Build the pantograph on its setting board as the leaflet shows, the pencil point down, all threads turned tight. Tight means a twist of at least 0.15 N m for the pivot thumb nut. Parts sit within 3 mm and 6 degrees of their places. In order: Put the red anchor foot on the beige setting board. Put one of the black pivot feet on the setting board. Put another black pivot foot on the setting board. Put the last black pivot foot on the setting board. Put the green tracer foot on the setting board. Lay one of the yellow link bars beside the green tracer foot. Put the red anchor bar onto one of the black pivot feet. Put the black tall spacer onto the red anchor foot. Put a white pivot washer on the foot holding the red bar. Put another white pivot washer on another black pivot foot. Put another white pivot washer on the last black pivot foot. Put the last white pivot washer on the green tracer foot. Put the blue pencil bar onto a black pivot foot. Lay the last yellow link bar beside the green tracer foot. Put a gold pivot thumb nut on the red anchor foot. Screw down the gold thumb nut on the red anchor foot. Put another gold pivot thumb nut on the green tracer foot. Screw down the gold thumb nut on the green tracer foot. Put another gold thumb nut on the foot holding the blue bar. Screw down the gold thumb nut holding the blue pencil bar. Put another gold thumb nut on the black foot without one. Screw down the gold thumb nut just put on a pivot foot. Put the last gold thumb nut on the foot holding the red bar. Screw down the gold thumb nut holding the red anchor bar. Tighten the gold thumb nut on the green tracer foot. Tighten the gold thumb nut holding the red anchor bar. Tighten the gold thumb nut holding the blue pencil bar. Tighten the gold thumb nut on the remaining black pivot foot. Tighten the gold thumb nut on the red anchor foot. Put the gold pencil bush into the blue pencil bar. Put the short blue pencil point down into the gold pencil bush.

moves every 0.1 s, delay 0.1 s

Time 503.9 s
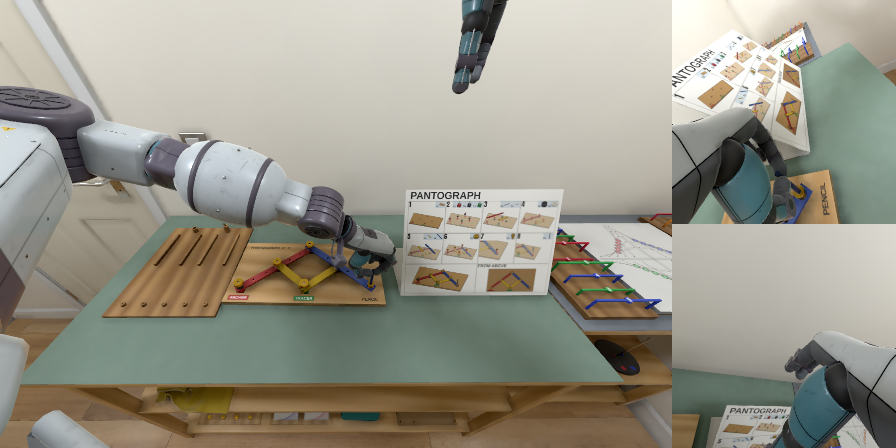C539 R552509359500600500545500589119t521486652i530630654m506630655e626498272 L523619346505600503406506467000t525455633i528432635m509444578e388528338

hold
Lt500501500i500499500
L500498500t500502500i500499500
L500488500t500506500i499494499m500500501
L499476500t500510500i498489499m500501506
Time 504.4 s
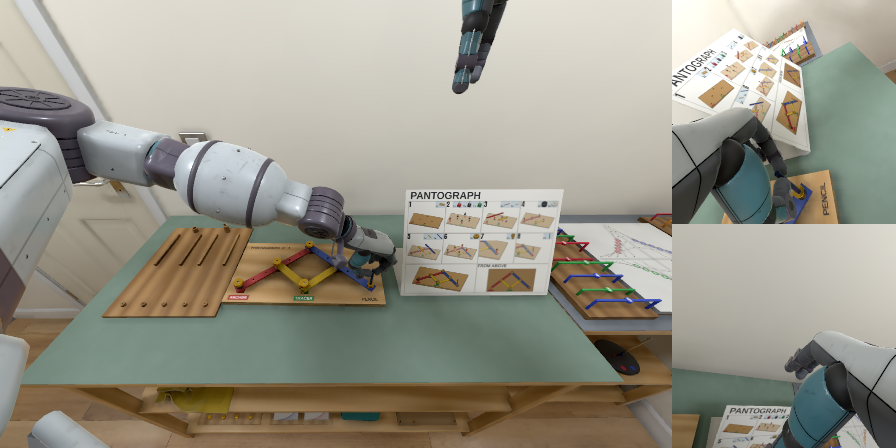C539 R552509359500600500545500589119t521486652i530630654m506630655e626498272 L523619346505600503406506467000t525457633i528430635m509444578e388527338

L493465498t500511501i498488500m500501507
Re500500500 L484461496499501502500t500510502i499490501m500500507e482476485
L471459492499500503500t500505500m500500507e473476478
L463460490499500504500t500501499m500500506e464479472
